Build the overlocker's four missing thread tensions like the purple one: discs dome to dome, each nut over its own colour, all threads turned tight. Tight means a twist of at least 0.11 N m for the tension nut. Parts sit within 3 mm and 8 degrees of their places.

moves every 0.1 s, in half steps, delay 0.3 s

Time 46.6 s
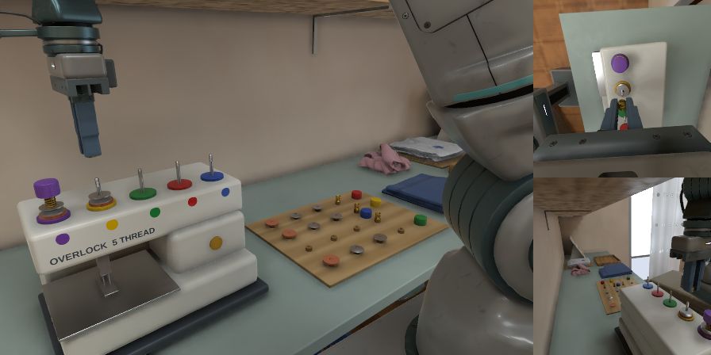C520 R442535371500600500438500579013e513449326

R500534500
R500530500
R500530500
R500528500
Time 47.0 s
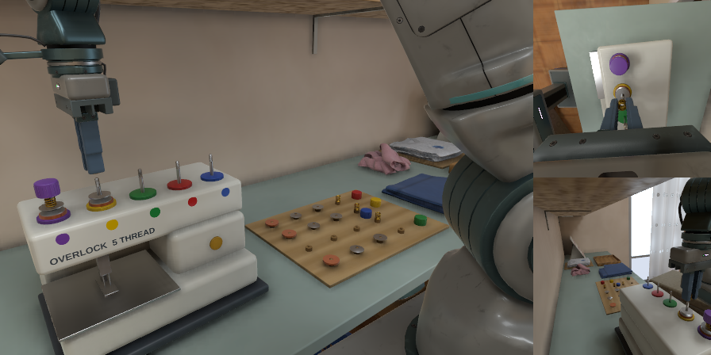C520 R442541371500600500438500579013e511450326

R502524501
R500516500
hold
R500502500
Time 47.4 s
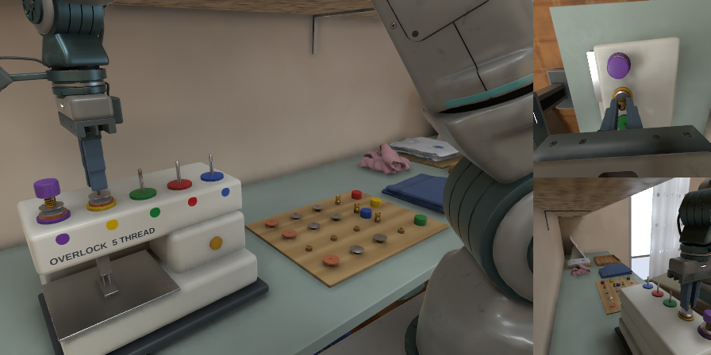C520 R442547371500600500438500579013e509452327

hold
hold
R500500500500500500511
hold
hold
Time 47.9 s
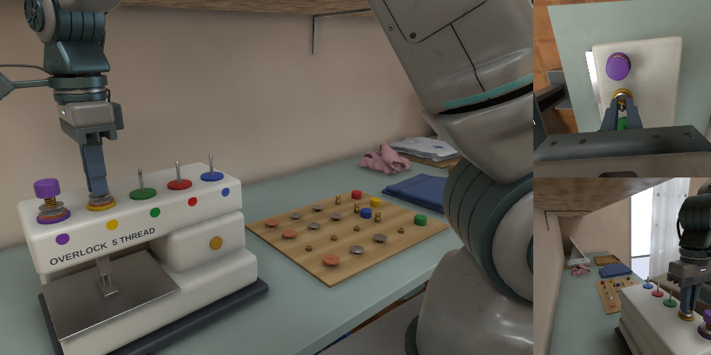C520 R442549371500600500438500579013e508452327

hold
R500490500
R500476500
R506456505
R516440512
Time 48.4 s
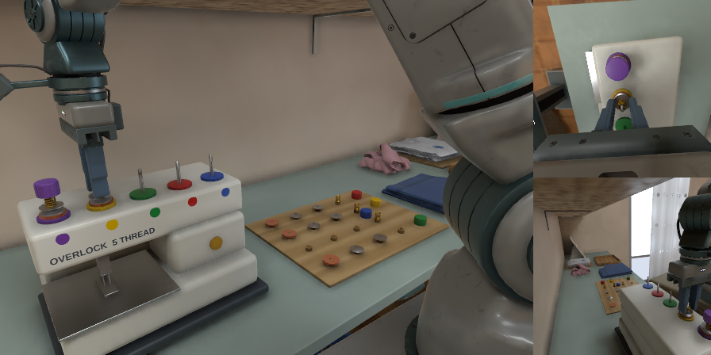C520 R442548371500600500438500579024e508452327

R538436528500500500516
R564448547
R587466564
R597480571
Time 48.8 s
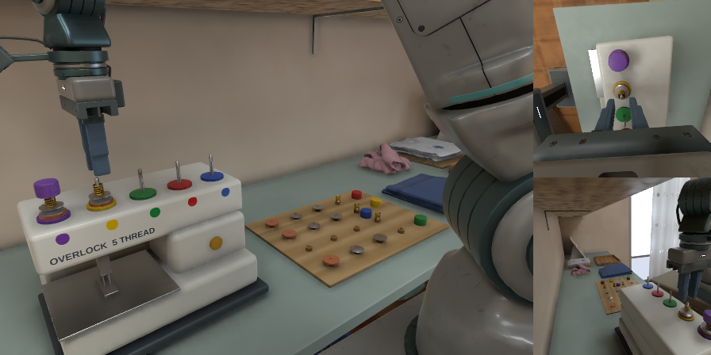C520 R445538374500600500438500579032e514449327

R596490573
R596496573
R596500573
R597502571
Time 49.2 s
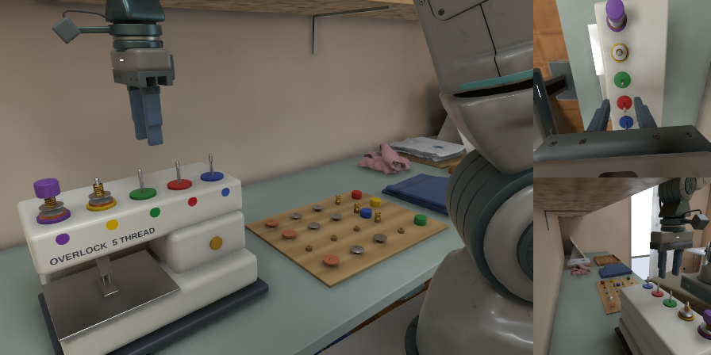C520 R463533387500600500438500579040e524445330

R594510572
R593524571
R591538570
R588548567
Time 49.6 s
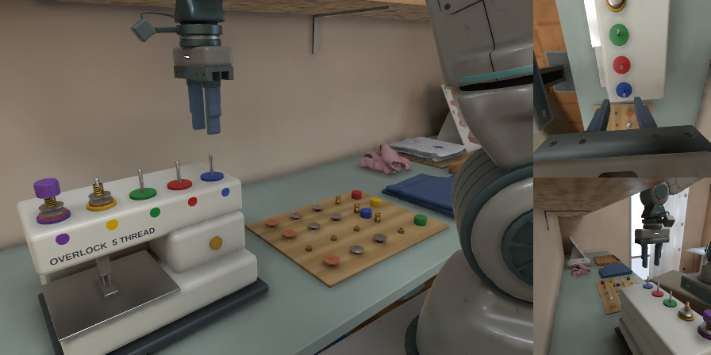C520 R483533401500600500438500579040e530444334

R586552566
R586554566
R587554564e485520551
R584556565
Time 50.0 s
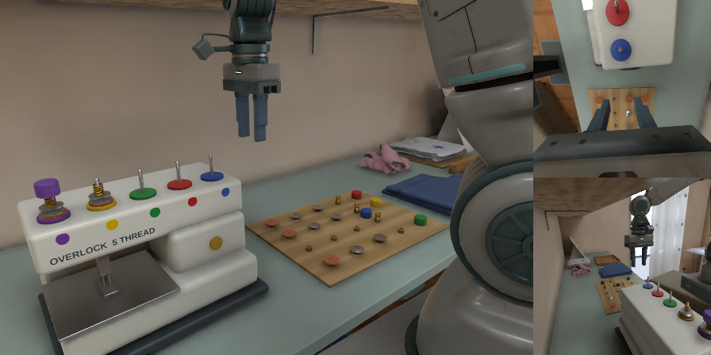C520 R499541413500600499438500579040e530445339

R582556566
R584558567
R585556568502500501500
R584556567
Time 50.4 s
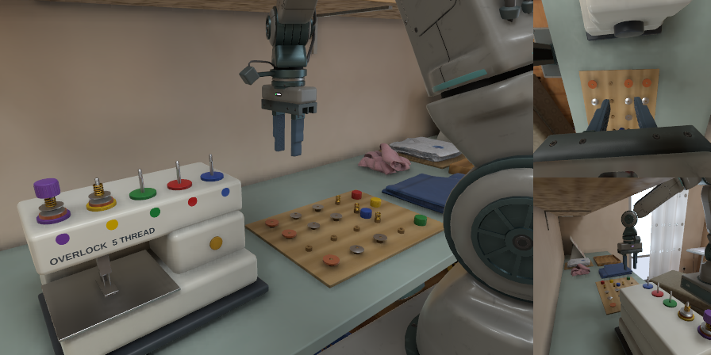C520 R518554428500600499438501579040e527450353

R584556567
R582556566
R584554567
R584556565
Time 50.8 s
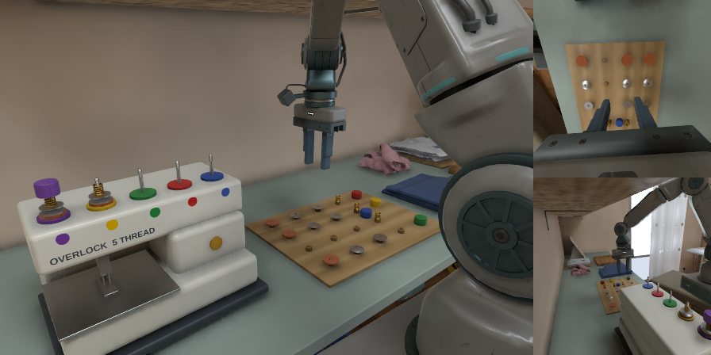C520 R533564440500600500438500579040e528456364

R584556565
R584556565
R584554567
R584556565
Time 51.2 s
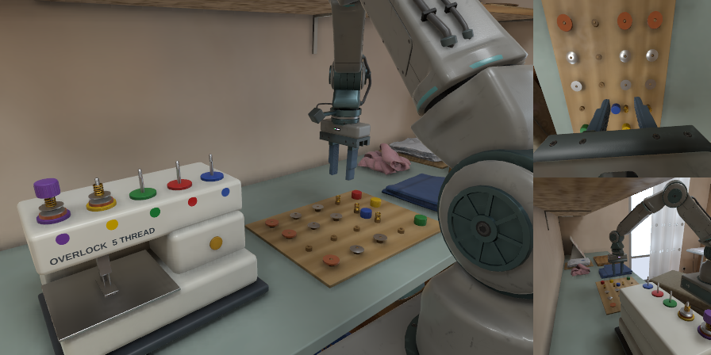C520 R550575453500600499438500579040e533466380

R578552560
R568546553
R553534542
R539524531
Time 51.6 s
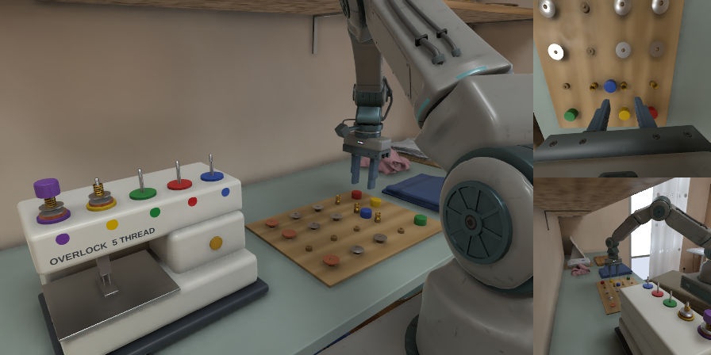C520 R567586467500600499438501579040e543480394

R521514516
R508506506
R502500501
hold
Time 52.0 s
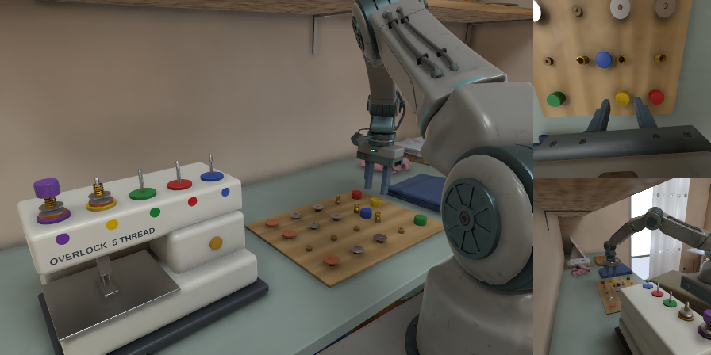C520 R577593475500600499438500579040e551492402

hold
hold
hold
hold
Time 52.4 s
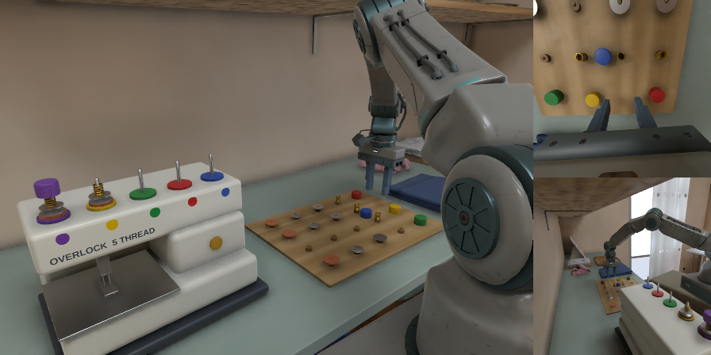C520 R577593475500600500438500579040e551492402

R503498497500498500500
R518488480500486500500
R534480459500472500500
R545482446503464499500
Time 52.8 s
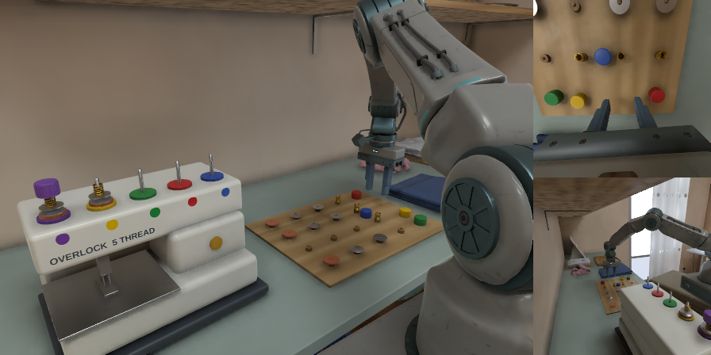C520 R577593475500600500438500579040e551492402

R544494443503462499500
R540506450500466500500
R532514460498472499500
R524514471498480499500
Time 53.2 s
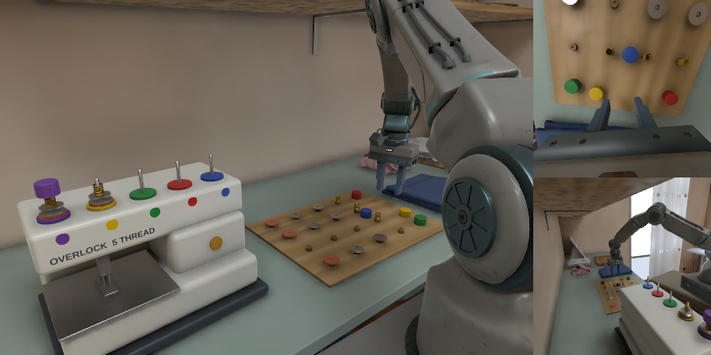C520 R585590465500600501422500563040e556483397

R515512481500486500500
R509506491
hold
hold
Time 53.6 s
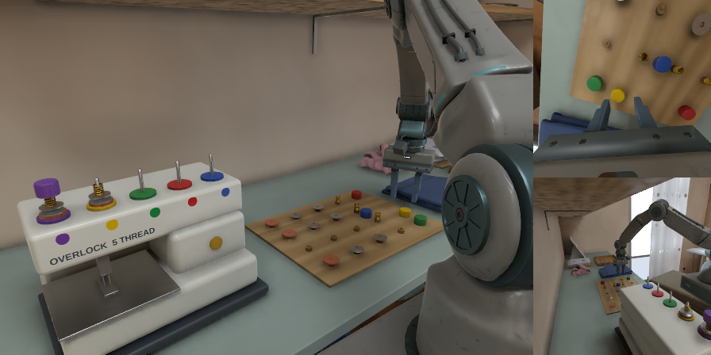C520 R590593459500600500413500550040e560480396

R502526496
R503550493
R503550495
R500528500
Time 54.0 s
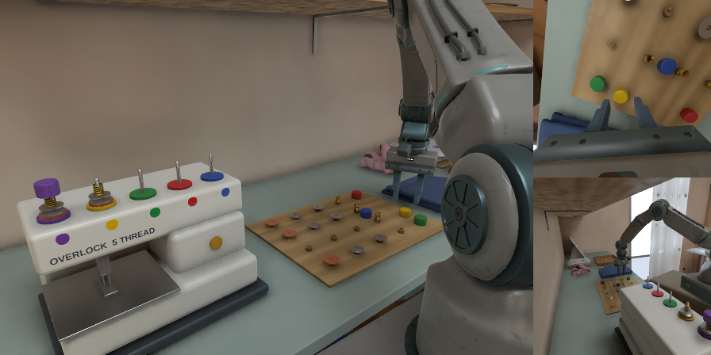C520 R591593458500600500413500549040e561480396

R500510500
hold
hold
R500498500500500500478
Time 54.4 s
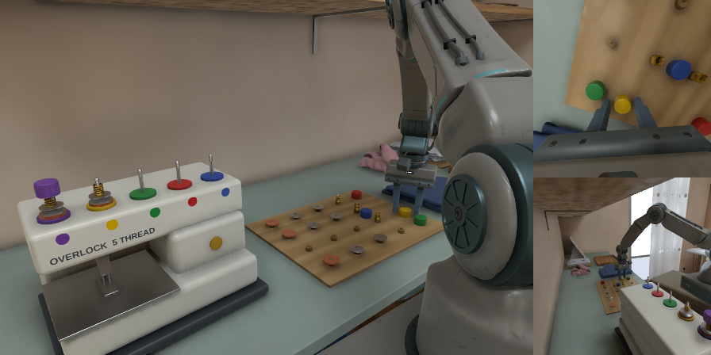C520 R591602458500600500413500549040e562484398

hold
R500500500
hold
hold
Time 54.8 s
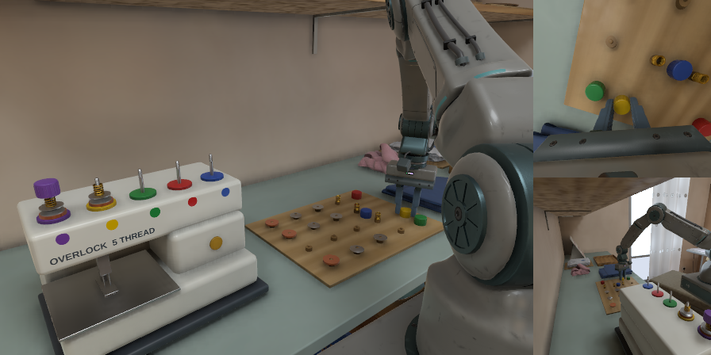C520 R591602458500600500413500549027e562484398

hold
R500490500
R496478498
R488460492500502500500
R473446483500504500500
R447434471500506500500
R425432457498506499500
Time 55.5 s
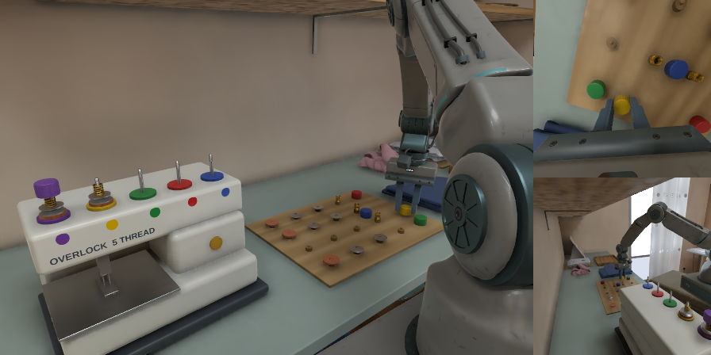C520 R591599457500600500413500549026e562483398

R413434449498506499500
R408440447498508499500
R408442447499508502500
R406444446499506502500e446448431
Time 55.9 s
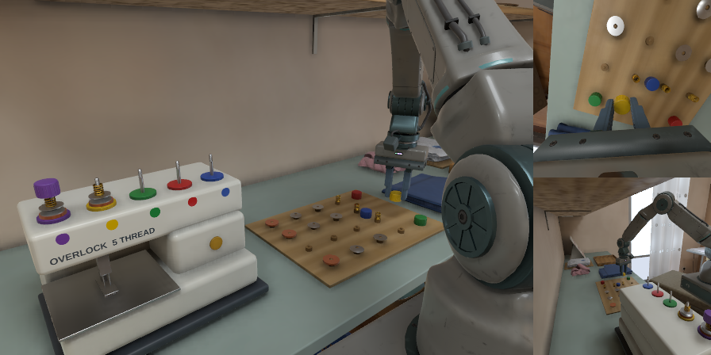C520 R577585449500600500415500553026e552469387

R406444446500506500500e451452429
R406444446498508499500e457456427
R408444447498508499500
R408444447497506501500
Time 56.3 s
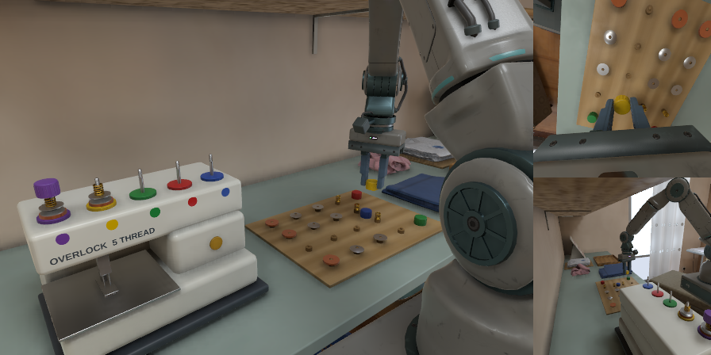C520 R561574440500600501418499557026e544460377

R406444446499506502500
R406444446500506500500
R406444446500508500500
R406444446498508499500
